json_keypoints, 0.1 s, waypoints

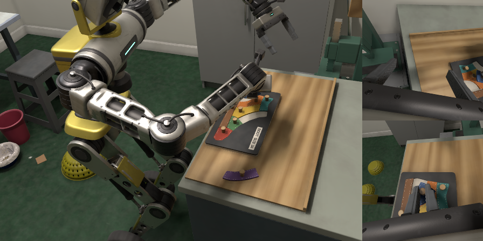R 477 91 79, -10 68 -73, 99 14 0, 13. L 550 298 131, 61 -35 -71, -50 -87 0, 110. Base. Camera 631 -850 809, -31 68 -66, 94 31 -12
{"right": {"points": [489.5, 9.3, 165.8, 461.3, 88.6, 78.7, 493.6, 93.2, 78.6]}, "left": {"points": [477.0, 340.1, 216.0, 517.9, 241.2, 131.3, 582.6, 353.9, 130.8]}, "base": [0.0, 0.0, 0.000]}

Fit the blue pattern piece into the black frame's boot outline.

{"right": {"points": [491.8, 30.6, 159.7, 456.3, 105.7, 72.6, 475.3, 112.0, 72.6]}, "left": {"points": [476.5, 339.6, 216.2, 517.5, 240.7, 131.5, 582.2, 353.4, 131.0]}, "base": [0.1, 0.0, 0.000]}
